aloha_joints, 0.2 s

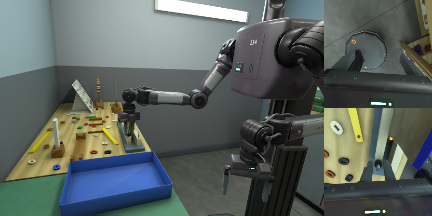R joints 29 1 2 66 -1 -95 63, 597 -245 860, 0 0 -100, -90 -43 0, 25. L joints -47 -2 2 135 8 -88 58, 222 240 850, 0 0 -100, 93 -36 0, 110. Torso joints 809. Base. Camera 577 687 1252, -16 -95 -26, -99 15 5
[-0.827, -0.044, 0.030, 2.364, 0.131, -1.537, 1.019, 1.00, 0.509, 0.018, 0.040, 1.154, -0.024, -1.660, 1.105, 0.22, 0.809, 0.000, 0.000, 0.000]

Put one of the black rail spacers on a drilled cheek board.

[-0.828, -0.044, 0.030, 2.365, 0.131, -1.536, 1.019, 1.00, 0.504, 0.019, 0.042, 1.238, -0.019, -1.734, 1.102, 0.22, 0.809, 0.000, 0.000, 0.000]
